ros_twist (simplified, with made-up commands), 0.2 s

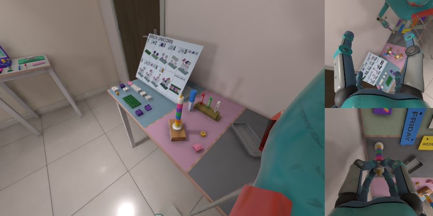R -40 -697 170, 1 0 -100, 72 70 1, 16, tips 0 -13 122, 13 0 122, 0 17 122, -16 0 123. L 402 46 558, -41 -87 -28, -88 46 -12, 126, tips 0 73 123, 73 0 123, 0 -73 123, -73 0 123. Base. Head -42 42. Camera 138 -56 455, 55 -50 -67, -67 -74 0

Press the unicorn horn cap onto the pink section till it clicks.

right_twist: {linear: {x: -0.001, y: 0.000, z: -0.023}, angular: {x: 0.00, y: 0.00, z: 0.00}}
right_gripper: {position: 0.002}
right_thumb: {thumb_x: 0.000, thumb_y: -0.003, thumb_z: 0.007}
right_index: {index_x: 0.000, index_y: 0.000, index_z: 0.005}
right_middle: {middle_x: 0.000, middle_y: 0.000, middle_z: 0.000}
right_ring: {ring_x: 0.000, ring_y: 0.000, ring_z: 0.000}
left_twist: {linear: {x: 0.000, y: 0.000, z: 0.000}, angular: {x: 0.00, y: 0.00, z: 0.00}}
left_gripper: {position: 0.126}
left_thumb: {thumb_x: 0.000, thumb_y: 0.000, thumb_z: 0.000}
left_index: {index_x: 0.000, index_y: 0.000, index_z: 0.000}
left_middle: {middle_x: 0.000, middle_y: 0.000, middle_z: 0.000}
left_ring: {ring_x: 0.000, ring_y: 0.000, ring_z: 0.000}
cmd_vel: {linear: {x: 0.000, y: 0.000}, angular: {z: 0.00}}
head: {pan: 0.00, tilt: 0.00}
